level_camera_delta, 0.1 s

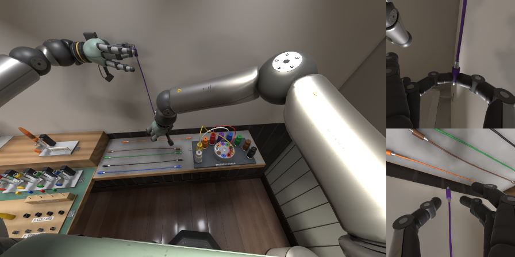R -163 498 451, -30 85 43, -82 0 -57, 30, tips 0 -25 145, 23 41 147, 0 23 147, -23 41 147. L -192 139 486, 100 0 9, -9 0 100, 4, tips 0 18 130, 23 -87 141, 0 -3 133, -23 -77 145. Base. Camera 1512, 0 72 69, 100 0 0

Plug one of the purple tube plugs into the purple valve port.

R500500500500500500499t500501500i500500501m500500500r500500500 L500500500500500500496t500480487i500500500m500529472r500500500 B500500500
